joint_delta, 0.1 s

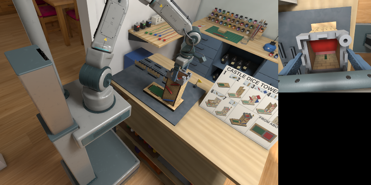R joints -24 30 -60 112 32 56 32, 471 -173 236, 0 0 -100, -99 -10 0, 103. Torso joints 560. Base. Camera -187 -489 754, 52 48 -71, 73 -67 9

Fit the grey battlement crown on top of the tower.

R500500500500500500500506 B500500500
